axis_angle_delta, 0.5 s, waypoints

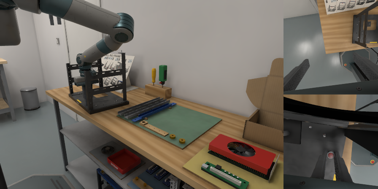R 411 -107 832, 0 0 -100, -99 13 0, 20. L 474 400 1306, 0 0 -100, 0 -100 0, 128. Base. Camera -77 -1057 1219, 67 68 -31, 71 -70 0

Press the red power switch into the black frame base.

right position: -0.1 -0.2 0.3; rotation: -0.88 -0.47 0.02 0.1; gripper: 3.6
left position: -0.1 0.0 0.0; rotation: 0.92 -0.38 0.11 0.1
base: 0.0 0.0 0.0
